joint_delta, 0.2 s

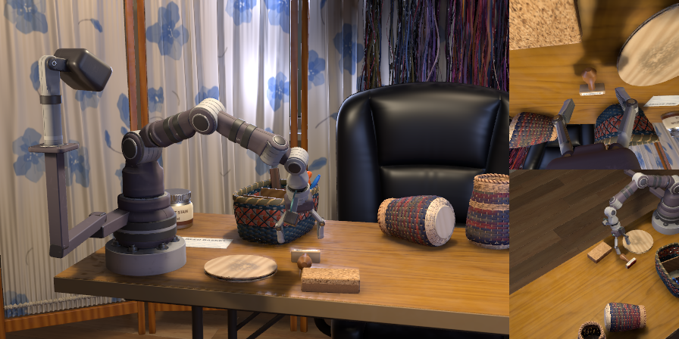R joints 23 61 22 66 -14 62 74, 330 30 826, -4 45 -89, -96 -28 -9, 68. Camera 599 -1331 1216, -26 95 -18, 97 26 -1

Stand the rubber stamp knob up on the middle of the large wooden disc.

R526634548358520559548500
